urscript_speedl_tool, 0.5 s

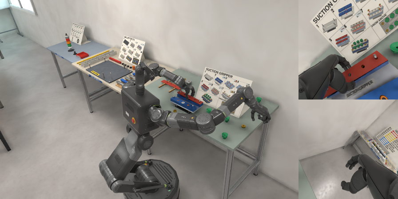R 580 994 1156, 0 100 0, 93 0 -37, 46, tips 15 16 124, 23 77 125, 6 78 126, -10 40 66, -22 39 60. L 225 1131 1684, 0 100 1, -75 1 -67, 40, tips 15 -17 124, 24 -73 125, 6 -73 125, -10 -41 61, -21 -40 55. Base. Camera 2066, -6 55 83, 99 11 0

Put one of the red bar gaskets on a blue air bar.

speedl(in_tool([0.000, 0.000, 0.000, 0.00, 0.00, 0.00]), a=5) # right
rq_move(132) # right
set_thumb([0.000, 0.000, 0.000]) # right
set_index([0.000, 0.000, 0.000]) # right
set_middle([0.000, 0.000, 0.000]) # right
set_ring([0.000, 0.000, 0.000]) # right
set_little([0.000, 0.000, 0.000]) # right
speedl(in_tool([0.001, -0.001, -0.004, 0.00, 0.00, 0.00]), a=5) # left
rq_move(143) # left
set_thumb([0.001, 0.015, 0.001]) # left
set_index([0.001, -0.009, 0.001]) # left
set_middle([0.000, -0.010, 0.002]) # left
set_ring([0.000, 0.000, 0.000]) # left
set_little([0.000, 0.000, 0.000]) # left
set_base([0.000, 0.000, 0.000])
